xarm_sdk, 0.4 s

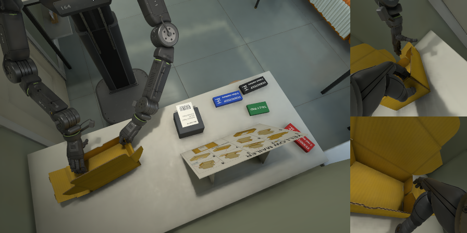R 583 -221 838, 6 -2 -100, 96 -28 7, 81, tips 13 -30 91, 17 108 91, 4 105 95, -11 109 89, -25 102 74. L 566 -38 807, 23 -25 -94, -32 89 -32, 12, tips 15 -30 103, 21 -53 106, 6 -56 105, -9 -36 48, -18 -35 43. Base. Camera 899 61 1740, -36 14 -92, 37 93 0
right.set_servo_cartesian([582.7, -221.1, 837.7, 176.1, 0.2, 73.7])
right.set_gripper_position(850)
right.move_thumb(13.4, -29.5, 90.7)
right.move_index(17.5, 108.1, 91.4)
right.move_middle(3.7, 104.9, 94.8)
right.move_ring(-10.8, 108.6, 89.2)
right.move_little(-24.7, 102.0, 73.7)
left.set_servo_cartesian([565.8, -38.3, 806.6, -161.2, 7.3, -157.8])
left.set_gripper_position(131)
left.move_thumb(14.6, -29.7, 103.0)
left.move_index(21.4, -53.2, 105.6)
left.move_middle(6.2, -56.4, 105.2)
left.move_ring(-8.6, -35.8, 47.6)
left.move_little(-18.0, -35.0, 43.0)
base.move(0.0, 0.0, 0.0)

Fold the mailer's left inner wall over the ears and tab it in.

right.set_servo_cartesian([546.1, -177.6, 861.5, 178.0, 0.3, 88.1])
right.move_thumb(12.9, -27.8, 92.3)
right.move_index(17.4, 105.4, 93.5)
right.move_middle(3.2, 106.1, 94.4)
right.move_ring(-10.9, 107.0, 90.5)
right.move_little(-25.4, 103.0, 73.3)
left.set_servo_cartesian([559.8, -34.2, 806.7, -161.0, 7.3, -157.7])
left.set_gripper_position(2)
left.move_thumb(17.4, -50.9, 93.9)
left.move_index(18.1, -39.4, 99.5)
left.move_middle(4.8, -44.5, 99.8)
left.move_ring(-8.6, -36.6, 46.8)
left.move_little(-17.9, -35.0, 42.3)
base.move(0.1, 0.0, 0.0)
